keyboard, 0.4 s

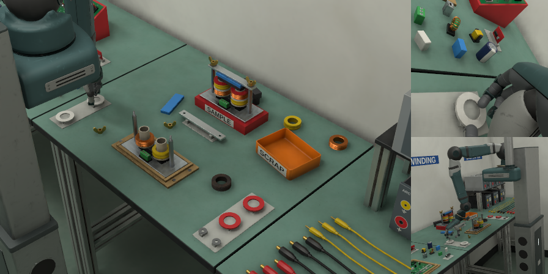R -342 1104 1567, 0 100 0, 4 0 100, 17, tips 18 25 111, 17 71 115, 6 43 80. Base. Camera 1136, 0 62 78, 100 1 0

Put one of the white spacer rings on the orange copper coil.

> z79 thumb -3 -27 4 index 6 24 3 middle 2 52 28
